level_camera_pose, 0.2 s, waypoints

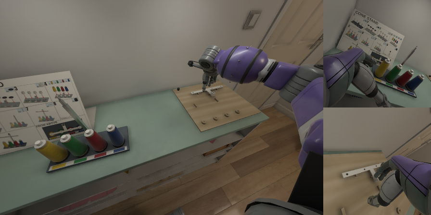R 261 367 527, 8 99 -7, 59 1 81, 52, tips 15 13 124, 24 80 125, 7 81 126, -10 40 66. L -439 315 -26, 68 50 54, 63 0 -78, 96, tips 15 12 123, 21 -106 124, 4 -106 125, -13 -107 122. Base. Head -29 46. Camera 491, 0 72 70, 100 0 0
R565592382508599493559501581052t500500500i500500500m500500500r500500500 L390579244568550554563500422096t500500500i500500500m500500500r500500500 B500500500 E500500

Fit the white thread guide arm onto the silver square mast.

R571594385505600495571500570051 L390579243 E501500
